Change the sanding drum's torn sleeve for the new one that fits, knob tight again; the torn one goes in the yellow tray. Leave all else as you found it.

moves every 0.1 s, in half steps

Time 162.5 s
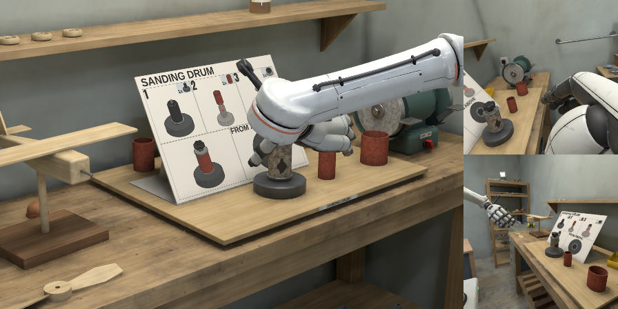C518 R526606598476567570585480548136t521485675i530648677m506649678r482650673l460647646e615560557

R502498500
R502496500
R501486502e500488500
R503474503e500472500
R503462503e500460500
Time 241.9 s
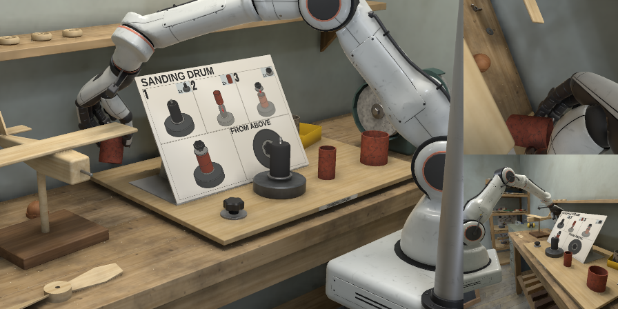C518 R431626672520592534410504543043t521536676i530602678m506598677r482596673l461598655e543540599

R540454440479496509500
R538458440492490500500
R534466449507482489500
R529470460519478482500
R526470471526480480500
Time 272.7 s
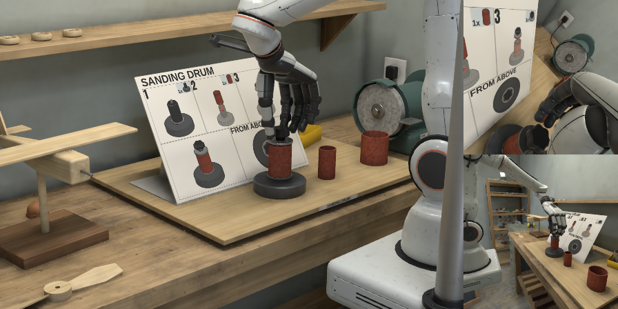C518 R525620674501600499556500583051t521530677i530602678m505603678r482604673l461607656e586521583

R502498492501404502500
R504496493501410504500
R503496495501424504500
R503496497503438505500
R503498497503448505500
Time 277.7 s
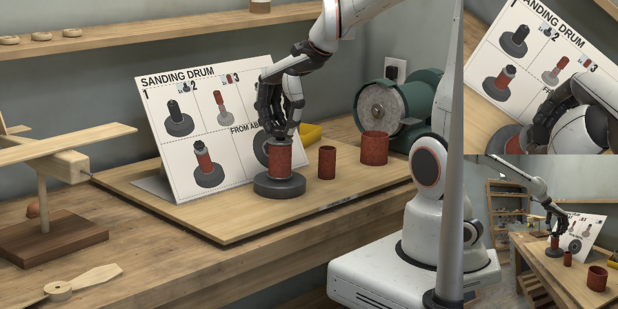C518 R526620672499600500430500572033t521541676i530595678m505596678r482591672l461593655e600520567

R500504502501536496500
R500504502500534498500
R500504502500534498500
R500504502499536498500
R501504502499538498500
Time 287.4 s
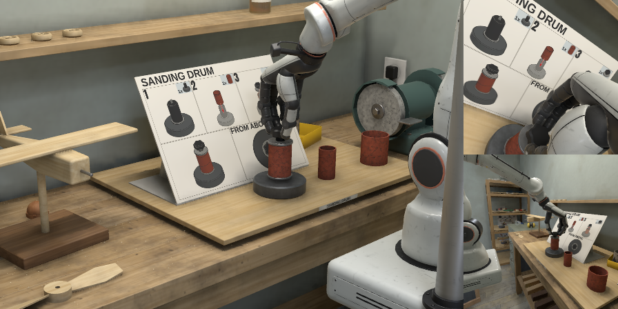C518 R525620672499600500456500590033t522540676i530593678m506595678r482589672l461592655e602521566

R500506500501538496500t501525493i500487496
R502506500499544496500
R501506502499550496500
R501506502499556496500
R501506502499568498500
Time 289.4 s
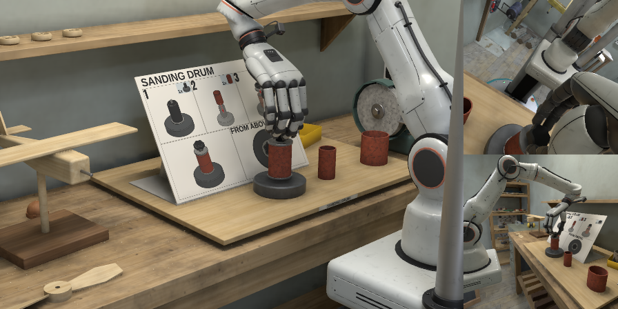C518 R527621674500600500560500420033t520540676i531592678m506595678r482589672l461592655e564536617

hold
R504504501t504520495i499490498m500492498
R504502501t501508498i499496499m500497499
Rt500499500i500501500m500501500
R502500500500496500500t500499500r500502500l500502500
R502500500500476500500t500498500i500501500m500501500r500503500l500503500
R500500500500452500500t500498500i500502500m500502500r500503500l500503500
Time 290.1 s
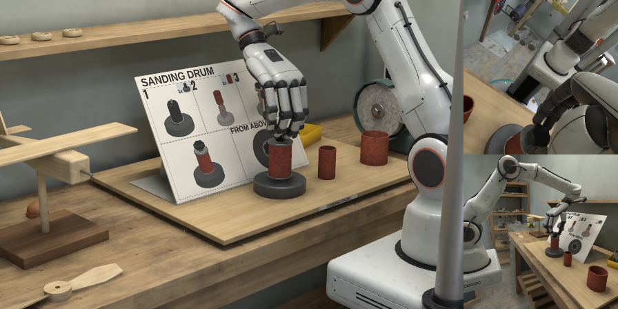C518 R528621675500600500566500425037t520538676i531595678m505598679r482590672l461593655e564536616

R498498500502426500500t500495500i500505500m500505500r500506500l500506500
R498498500502406500500t501493500i500508500m500506499r500512500l500513500
R497498497500398500500l500511500
R497496497500398500500m500501499
R497496497502396500500
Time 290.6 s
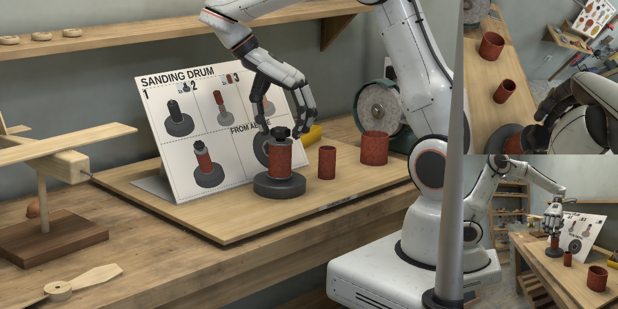C518 R526621675500600499600500500051t521530676i530603678m505604678r482603672l461606655e566529603

R499496496502398500500
R499496496502400500500i499500500
R499496496502398500500
R500496494501398502500
R500494492501400502500
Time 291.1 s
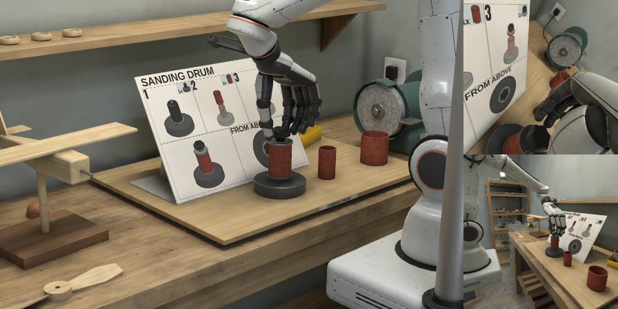C518 R525621674501600499555501583052t521530676i529603678m505603678r482603672l461607655e586521583

R502496492501404502500
R504496493503410503500
R503496495503422505500
R503496497501436504500
R502496499501448502500
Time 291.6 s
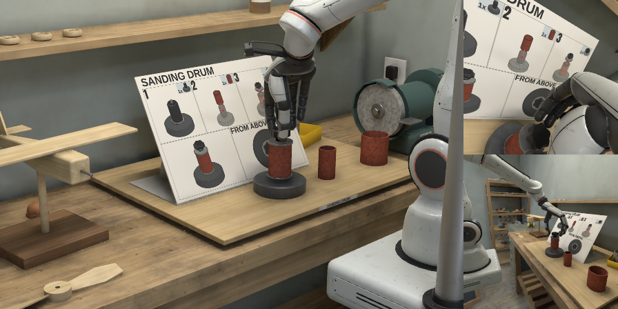C518 R525620672501600499485501599052t521530676i529603678m505603678r482603672l461607655e601520569

R504496499501456502500
R504498499501460502500
R504498499501462502500
R502498499500464502500
R502498499500466502500
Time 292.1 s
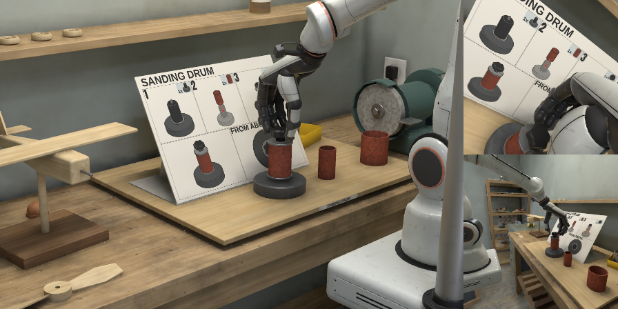C518 R526620672501600500443501582052t521530676i529603678m505603678r482603672l461607655e601521566

R502498500500466502500
R504498501499462504500
R504498501499460504500
R502498500500456502500
R502498499500452502500
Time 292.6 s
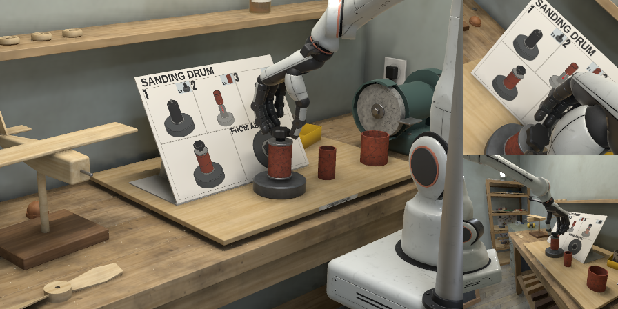C518 R526620672501600501417500556052t521530676i529603678m505603678r482603672l461607655e598520570

R504498501500448502500
R504498501498444501500
R504500501498434501500
R504500501498424501500
R506500501498414500500
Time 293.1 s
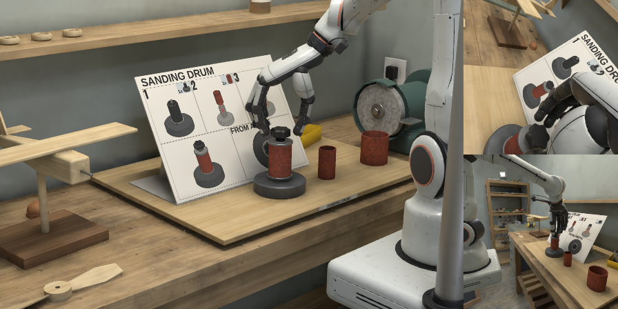C518 R527620672500600501400500508052t521530676i529603678m505603678r482603672l461607655e592520585

R506500501498406500500
R505502503498402500500
R503502505496404499500
R501502502496420499500
R501502502497442497500
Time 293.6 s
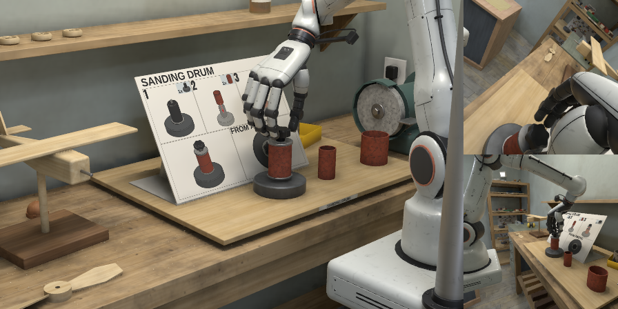C518 R528620673498600502436500423052t521530676i529603678m505603678r482603672l461607655e582527608

R502500500497470497500
hold
hold
R502498499499500498500
hold
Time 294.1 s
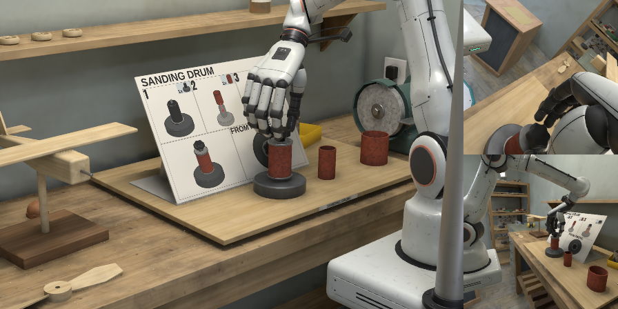C518 R528621673500600500447500415052t521530676i529603678m505603678r482603672l461607655e580529612

hold
Rt501501500i500498500m500498500r500498500l500498500
Rt501507500i500492500m500492500r500492500l500493500
Rt500511500i500488500m500489500r500488500l500489500
Ri500488500m500489500r500488500l500489500
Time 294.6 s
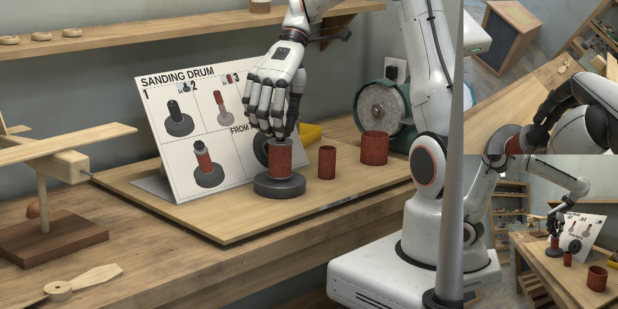C518 R528620673500600500447500415036t521538676i530595678m505596678r482594672l461598655e580529612

Rt500509501i500501500m500501500r500495500l500495500
R502500499502504500500t501506498i500496498m501499498l500498500
R502504499500524500500t502516495i500491497m501496498
R501504496500548500500t502522492i499484496m501491497
R501502496500574500500t502520494i499487497m500493498
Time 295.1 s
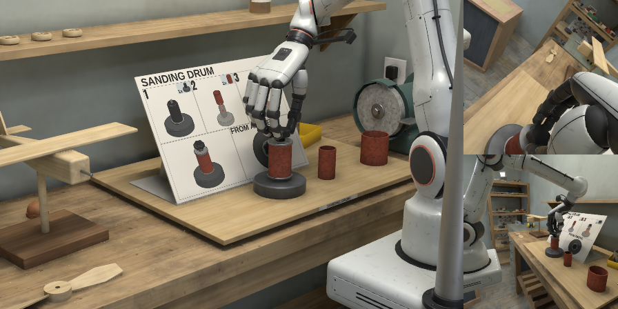C518 R528621673501600499427500432033t522540676i530594678m506596677r482591673l461594655e582527609

R499502496502592500500t502521494i499486497m500492498
R499500496502596500500m500493498
R499500496502594500500i499487496
R499500498504588501500
R497500497504580501500
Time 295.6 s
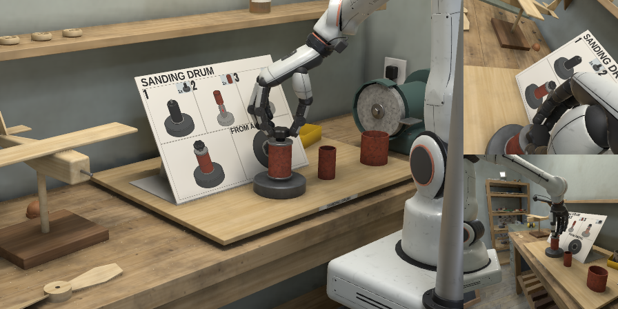C518 R527621672501600498400501505033t522540676i530594678m505595677r482591673l461594655e592520585

R499500498504572501500
R498500500502566499500
R498502500502558499500
R500502500502548499500
R500502500502544499500
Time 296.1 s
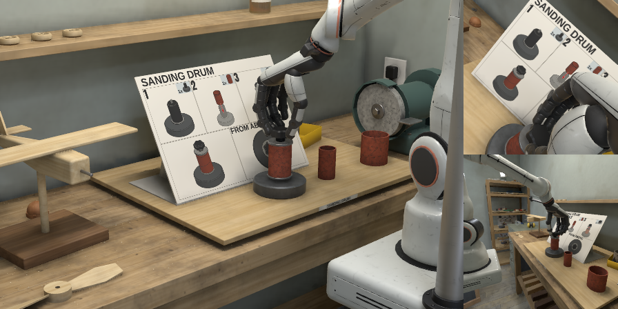C518 R526621672500600499423501564033t522540676i530594677m505595677r482591673l461594655e598520570

R500502500502540499500
R500502500502538499500
R500502500500536498500
R500502500500534498500
R502504500500534498500
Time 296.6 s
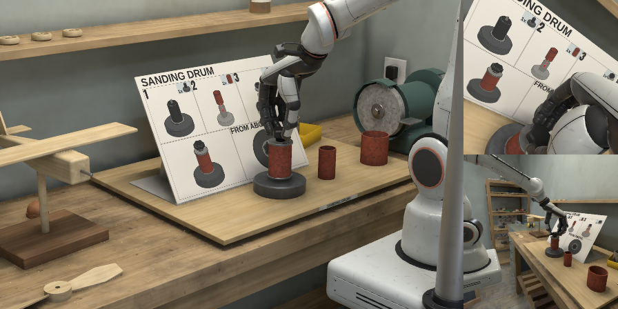C518 R525621672499600500450500587033t522540676i530594677m505595677r482591673l461594655e601521566

R502504500500536498500
R501504502499540498500
R501504502499544498500
R501504502499550498500
R501504502499558496500
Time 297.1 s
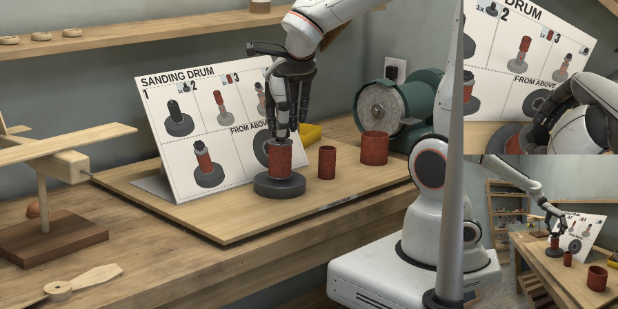C518 R525620673499600500491500600033t522540676i530594677m505595677r482591673l461594655e601520569

R503504505499570496500
R503504505499582498500
R503504505499592498500t500523493
R505504505499600496500
R505504505497602495500
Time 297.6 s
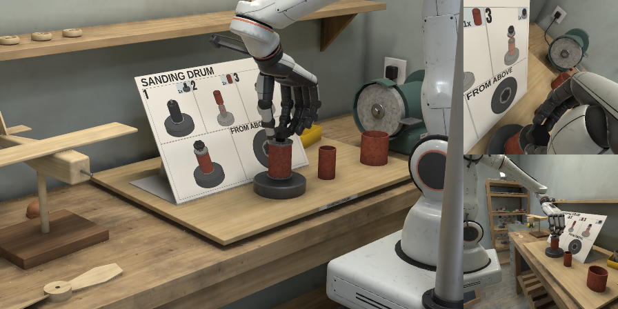C518 R525620674499600502569499573033t522539676i530593677m505595677r482591673l461594655e585521583

R507506506497604497500
R507506504496600499500
R507508504496596499500
R508510502494584499500
R506510501496568499500
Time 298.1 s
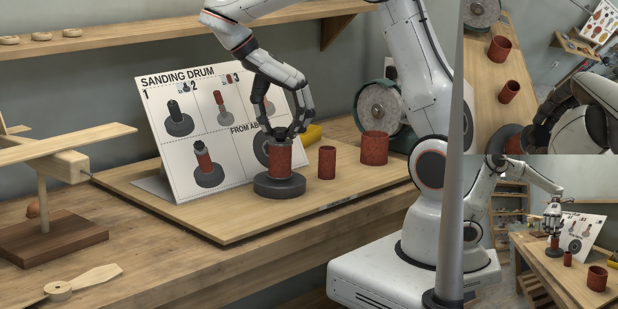C518 R526621675500600501600500492033t520539675i530593677m505595677r482591673l461594655e566529602

R506510500496558499500
R506510500496550501500t505523494i500489498
R507510498498548501500
R505508497498548501500
R505508497498550501500
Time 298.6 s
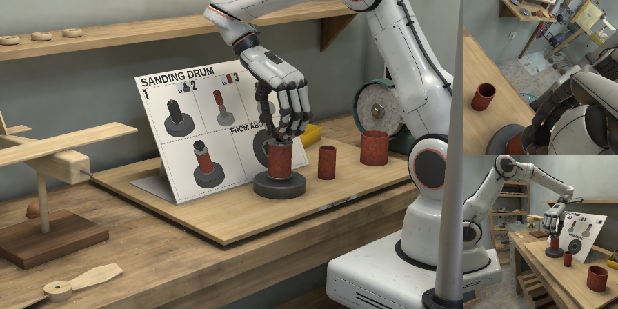C518 R527621675501600501585500447031t519540675i531591677m506596677r482591673l461594655e563534612

R503506495498550501500
R501506494498546501500t507522493i498492497
R501506494498542501500
R500506494498528501500
hold
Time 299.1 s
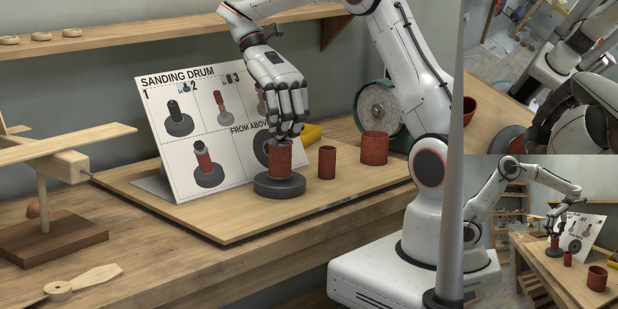C518 R529622675502600500563499422029t523543675i530589676m506597677r482591673l461594655e563537617

R496504493499504504500t502519495i499494499m500490498
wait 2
R494502492t500516495m501491497
Rt500507498i500498499m500496499
Rt500500499i500501500m499500500
Rt500499500m500501500r500501500l500501500
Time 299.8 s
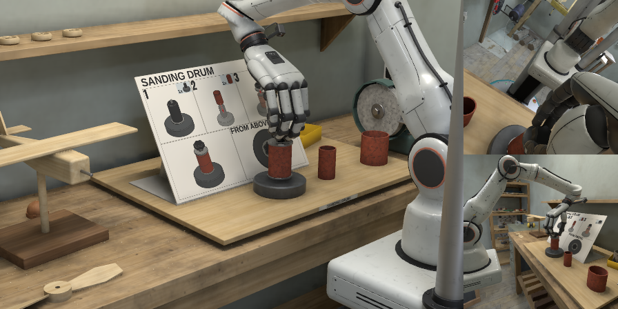C518 R528622675501600500562500421030t525542675i530590677m505598678r482591673l461594655e564536617

Rt500499500i500502500m500502500r500502500l500502500
R495496495500500502500t499498500i500501500m500502500r500503500l500503500
R497480495504490501500t498497500i500503500m500504500r500505500l500505500
R498462493509480498500t496488501i499513501m500509500r500513500l500515500
R499446487516468496500t496479501i499520500m501513500r501513500l500517500
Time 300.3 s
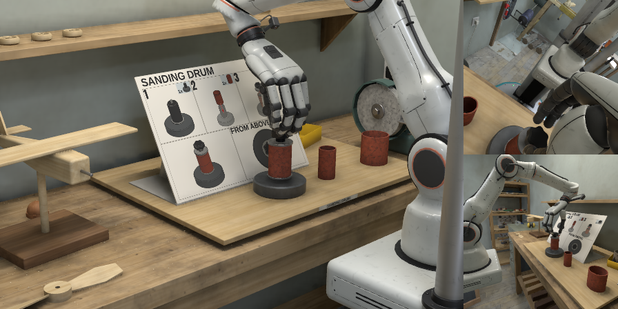C518 R528617674502600505569503428048t523533676i530601678m505606678r482601673l461606656e564535614

R501442482520458493500t497477501i499522500m500516500r501515500l500518499
R504446474523452491500t499480501i500518500m500517500r500517500l500517499
R505458470523450491500t500485501i500514501m500515500r500518500l501512500
R508466469523450489500m500508500r500514500
R508470467523452489500t500496500i500504500
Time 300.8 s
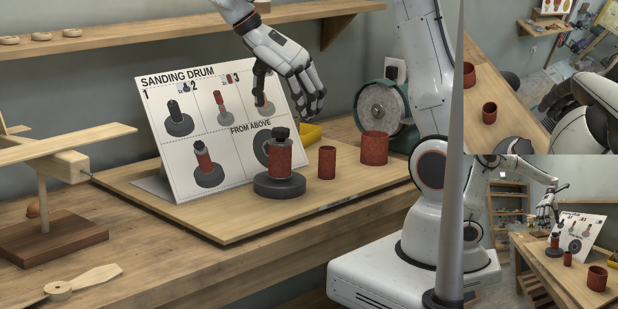C518 R529604669502596529595508468099t521506677i530626678m505627678r483626673l462627655e572525595

R508472467523452489500l499503499
R510472468523452491500
R510474469521454491500
R509478473518460492500
R507484481514470493500
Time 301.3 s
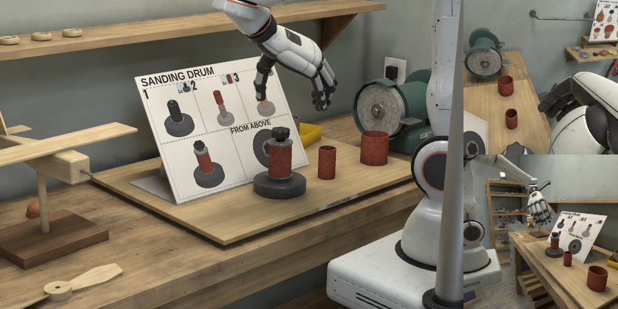C518 R530597662493588547599502512100t521506677i530627678m505627678r483627673l460630654e590520579

R507488487509482496500
hold
hold
R500500502500500500500
hold
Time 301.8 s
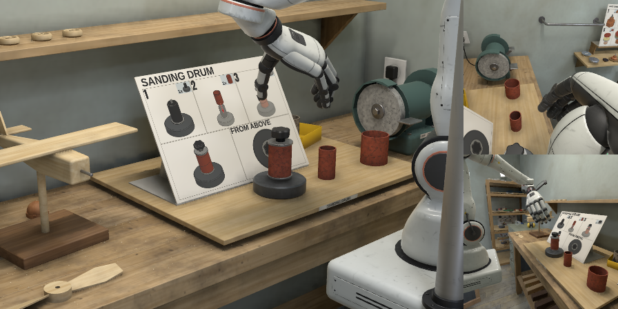C518 R530596661491586549598500518100t521506677i530627678m505627678r483627673l460630654e595520576

hold
hold
hold
hold
R504500501
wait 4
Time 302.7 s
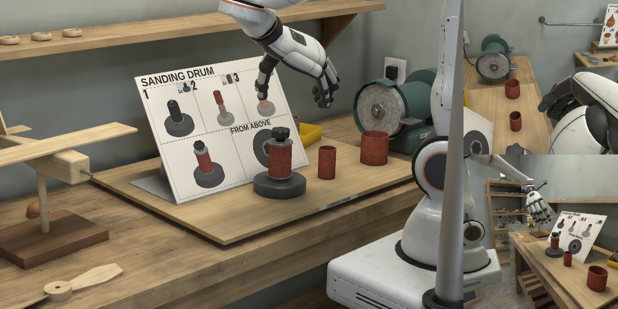C518 R530596661491587549598500518100t521506677i530627678m505627678r483627673l460630654e595520576

hold
hold
hold
hold
hold
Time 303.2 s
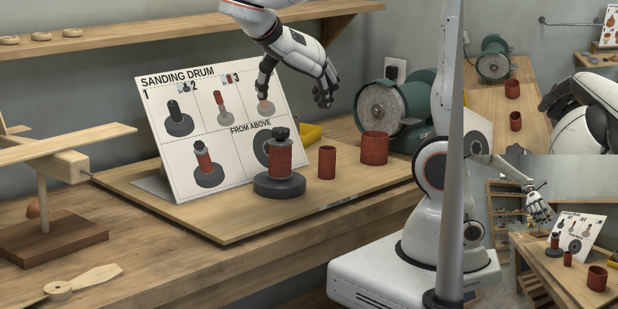C518 R530596661491587549598500518100t521506677i530627678m505627678r483627673l460630654e595520576

done
